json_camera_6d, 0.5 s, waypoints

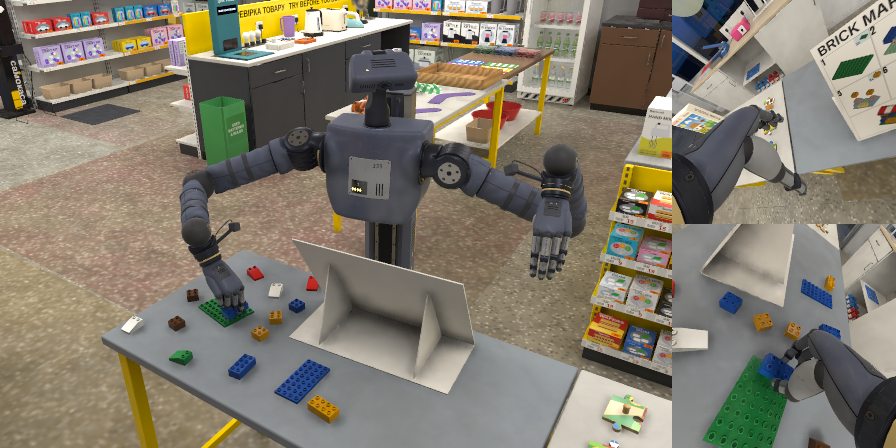R -267 215 1498, 1 80 60, 69 43 -58, 14, tips 16 27 125, 15 68 125, 7 45 63, -10 43 56, -22 42 51. L 445 78 1256, 2 89 45, 36 -43 83, 96, tips 15 12 123, 21 -106 124, 4 -106 125, -13 -107 122, -28 -104 102. Base. Camera 907, -2 -89 -45
{"right": {"position": [-0.267, 0.215, 1.498], "rotation": [0.721, -0.417, 0.553, 0.693, 0.428, -0.580], "gripper": 0.014, "thumb": [0.016, 0.027, 0.125], "index": [0.015, 0.068, 0.125], "middle": [0.007, 0.045, 0.063], "ring": [-0.010, 0.043, 0.056], "little": [-0.022, 0.042, 0.051]}, "left": {"position": [0.445, 0.078, 1.256], "rotation": [-0.933, -0.145, 0.330, 0.360, -0.429, 0.828], "gripper": 0.096, "thumb": [0.015, 0.012, 0.123], "index": [0.021, -0.106, 0.124], "middle": [0.004, -0.106, 0.125], "ring": [-0.013, -0.107, 0.122], "little": [-0.028, -0.104, 0.102]}, "base": [0.000, 0.000, 0.000]}

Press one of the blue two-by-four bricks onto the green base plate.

{"right": {"position": [-0.267, 0.222, 1.501], "rotation": [0.720, -0.417, 0.554, 0.694, 0.426, -0.581], "gripper": 0.000, "thumb": [0.019, 0.057, 0.113], "index": [0.019, 0.040, 0.114], "middle": [0.007, 0.045, 0.063], "ring": [-0.011, 0.042, 0.056], "little": [-0.022, 0.042, 0.051]}, "left": {"position": [0.445, 0.077, 1.256], "rotation": [-0.933, -0.145, 0.330, 0.360, -0.429, 0.829], "gripper": 0.096, "thumb": [0.015, 0.012, 0.123], "index": [0.021, -0.106, 0.124], "middle": [0.004, -0.106, 0.125], "ring": [-0.013, -0.107, 0.122], "little": [-0.028, -0.104, 0.102]}, "base": [0.000, 0.000, 0.001]}
